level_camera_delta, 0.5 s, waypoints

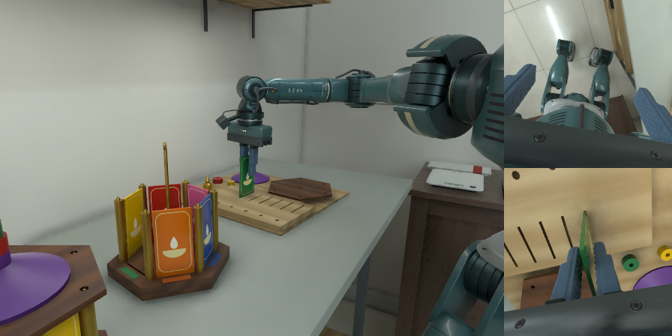R -8 253 933, -3 100 3, -79 -4 61, 15. L 192 -106 329, 0 100 0, -48 0 88, 110. Base. Camera 345, 0 26 97, 100 -1 0

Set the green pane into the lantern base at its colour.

R499500500500500500485 L500500500 B500500500
